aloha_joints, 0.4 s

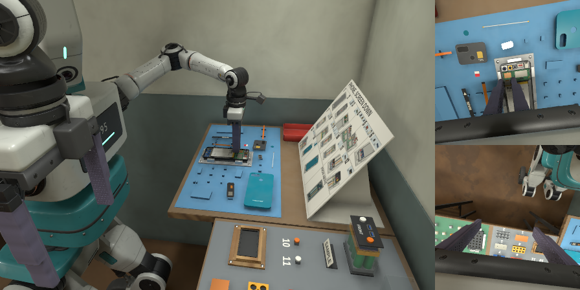R joints 10 134 22 108 -37 101 -152, 292 -330 285, 0 0 -100, 0 100 0, 128. L joints 121 62 -122 104 -77 83 34, 442 347 34, 0 0 -100, -4 -100 0, 19. Torso joints 247. Base. Camera 522 -582 568, -14 86 -49, 99 14 -3
[2.120, 1.091, -2.131, 1.809, -1.348, 1.455, 0.599, 0.15, 0.174, 2.342, 0.381, 1.883, -0.646, 1.764, -2.645, 1.00, 0.247, 0.000, 0.000, 0.000]

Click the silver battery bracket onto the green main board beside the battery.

[2.126, 1.090, -2.127, 1.808, -1.342, 1.465, 0.598, 0.12, 0.174, 2.342, 0.381, 1.883, -0.646, 1.764, -2.645, 1.00, 0.247, 0.000, 0.000, 0.000]
